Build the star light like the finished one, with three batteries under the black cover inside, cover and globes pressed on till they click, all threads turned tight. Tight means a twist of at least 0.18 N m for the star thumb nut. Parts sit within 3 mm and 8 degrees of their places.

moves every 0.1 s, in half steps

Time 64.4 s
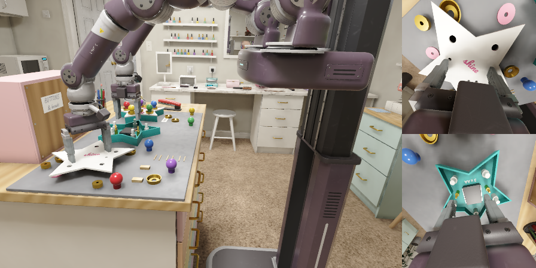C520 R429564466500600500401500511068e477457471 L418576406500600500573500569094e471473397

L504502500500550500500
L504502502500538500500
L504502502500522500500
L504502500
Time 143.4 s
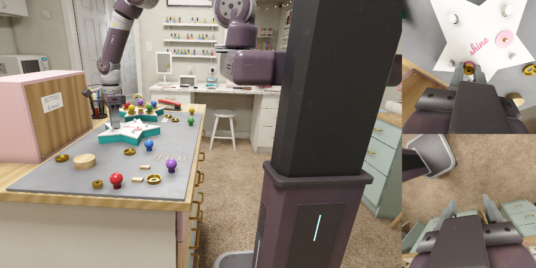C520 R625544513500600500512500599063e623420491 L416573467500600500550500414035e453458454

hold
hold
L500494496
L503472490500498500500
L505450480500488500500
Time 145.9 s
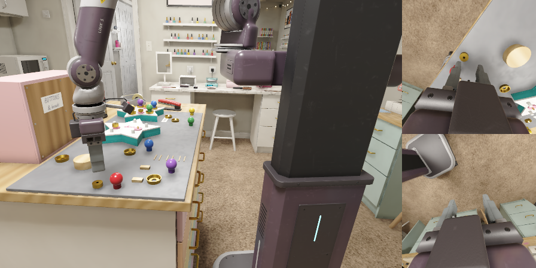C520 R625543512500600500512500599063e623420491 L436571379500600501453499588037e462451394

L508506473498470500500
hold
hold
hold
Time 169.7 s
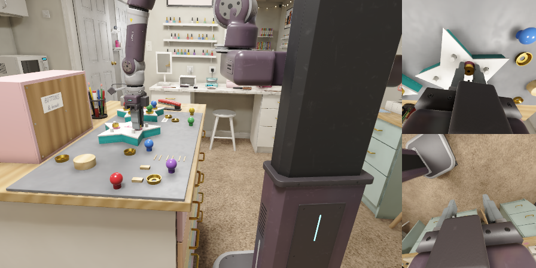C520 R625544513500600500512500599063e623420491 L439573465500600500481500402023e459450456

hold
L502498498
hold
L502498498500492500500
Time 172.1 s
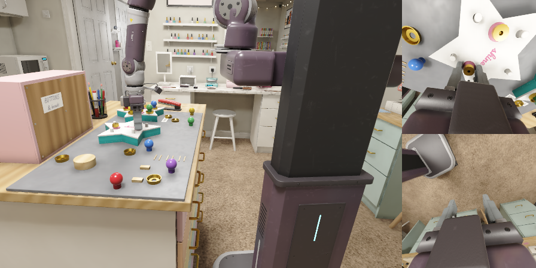C520 R625544513500600500512500599063e623420491 L439573465500600499469501595033e460450456

L502498498502394500500
L502498498502394500500
L502498498500394500500
L502498498500394500500
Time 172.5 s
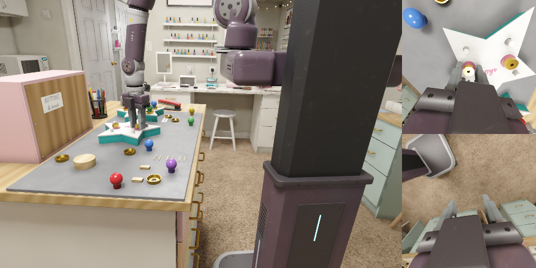C520 R625544513500600500512500599063e623420491 L439573464500600500407500537033e459450456

L502498500500392500500
L502498498500394500500
L502498498500396500500
L502498498500400500500
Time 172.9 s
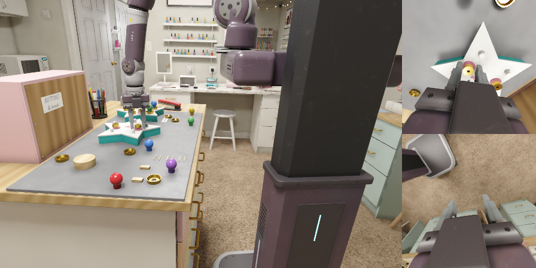C520 R625544513500600500512500599063e623420491 L439573465500600500408500461033e459450456

L502498498500436500500
hold
L502496498500496500500
L502496498500500500479
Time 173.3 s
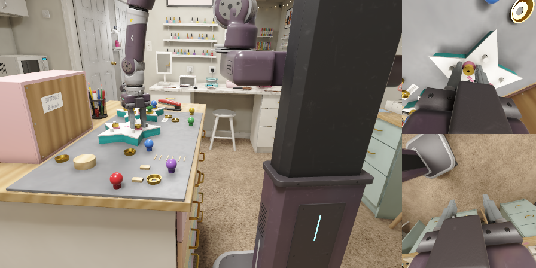C520 R625544513500600500512500599063e623420491 L439573465500600500417500444033e459450456

hold
hold
hold
L502498498500508502500
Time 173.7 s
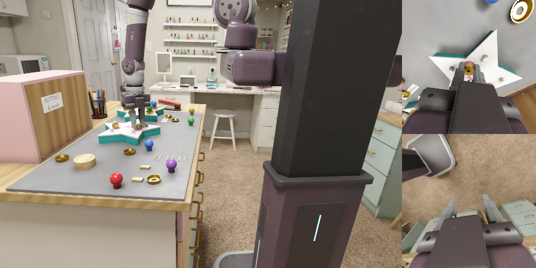C520 R625544513500600500512500599063e623420491 L439573465500600500417500445023e459449456

L502498498500544502500
L502498498500582500500
L502498498500602500500
L502498498500606500500
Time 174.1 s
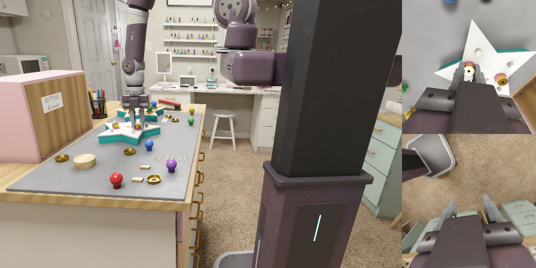C520 R625544513500600500512500599063e623420491 L439573465500600500400500491023e459449456

L502498498500608500500
L502498498500606500500
L502498498500606500500
L502498498500606500500
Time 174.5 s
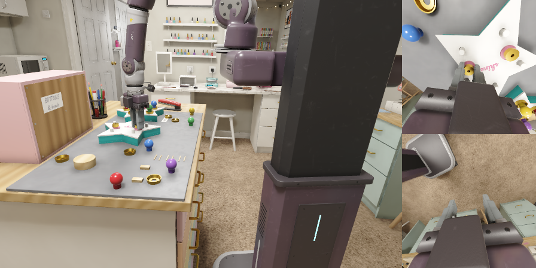C520 R625544513500600500512500599063e623420491 L439573465500600500430500572023e459450456

L502498498500604500500
L502498498500606500500
L502498498500608500500
L502498498500608500500
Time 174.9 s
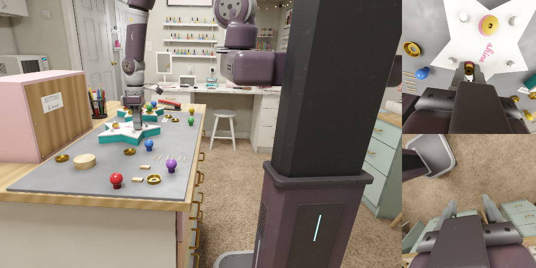C520 R625544513500600500512500599063e623420491 L439573465500600500492500600023e459450456

L502498498500604500500
L502498498500606500500
L502498498500606500500
L502498498500608500500
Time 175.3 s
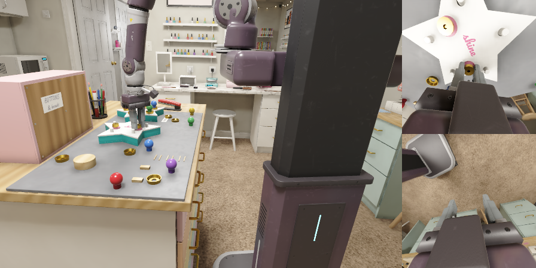C520 R625544513500600500512500599063e623420491 L439573465500600500571500570023e459449456

L502498498500606500500
L502498498500606500500
L502498498500606500500
L502498498500608500500
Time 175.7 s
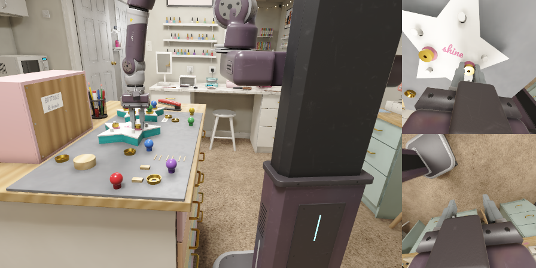C520 R625544513500600500512500599063e623420491 L439573465500600500600500508023e459449456

L502498498500606500500
L502498498500608500500
L502498498500606500500
L502498498500606500500
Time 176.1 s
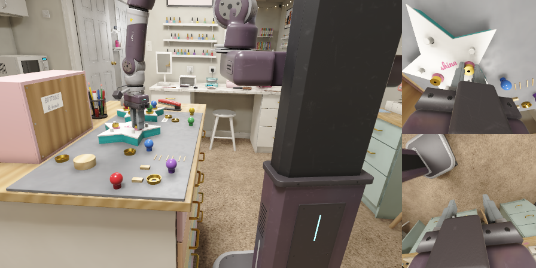C520 R625544513500600500512500599063e623420491 L439573465500600500570500429023e459449456

L502498498500608500500
L500498498500606500500
L500498498500606500500
L500498498500598500500
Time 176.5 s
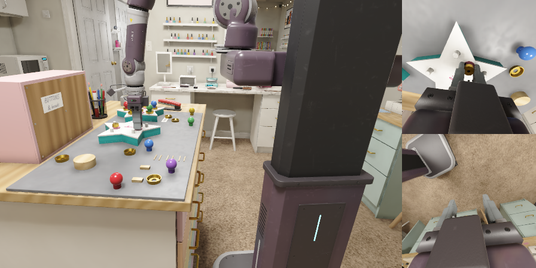C520 R625544513500600500512500599063e623420491 L439573465500600500499500400023e459450456

L500498498500564500500
hold
hold
hold
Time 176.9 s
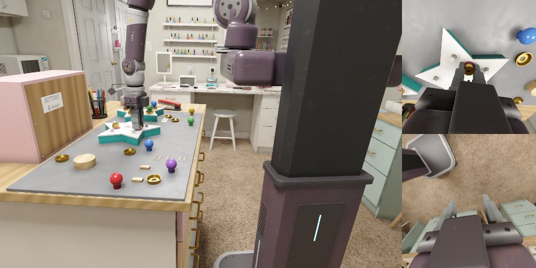C520 R625544513500600500512500599063e623420491 L439573465500600500481500402023e459450456

L502498498500500500510
hold
hold
hold
L502498498500476500500
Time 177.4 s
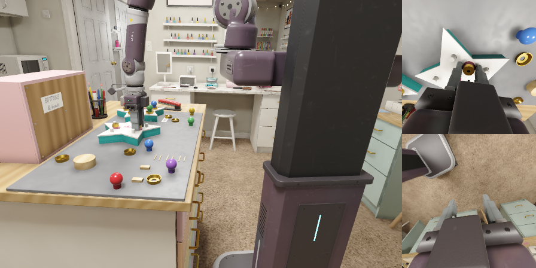C520 R625544513500600500512500599063e623420491 L439573465500600500481500402033e459450456

L502498498500434500500
L500498498500406500500
L500498498500396500500
L502498498500392500500
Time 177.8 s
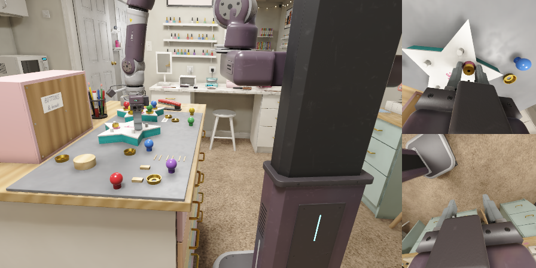C520 R625544513500600500512500599063e623420491 L439573465500600500530500405033e459450456

L502498498500394500500
L502498498500394500500
L502498498500394500500
L502498498500394500500
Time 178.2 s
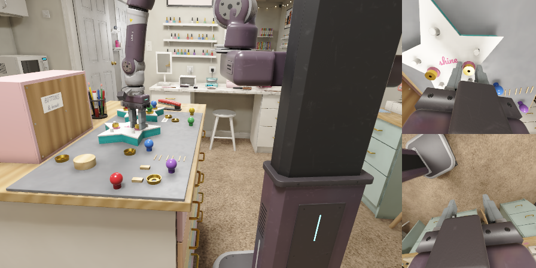C520 R625544513500600500512500599063e623420491 L439573465500600500593500463033e459450456

L502498498500394500500
L502498498500392500500
L502498498500394500500
L502498498500394500500
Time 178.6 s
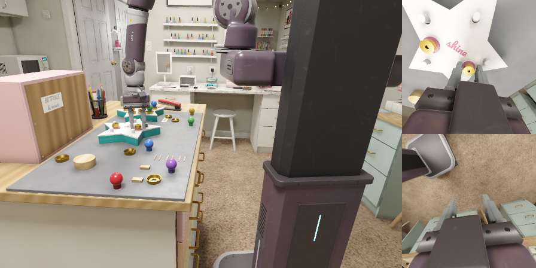C520 R625544513500600500512500599063e623420491 L439573465500600500592500540033e459450456

L502498498500394500500
L502498498500392500500
L502498498500394500500
L502498498500394500500
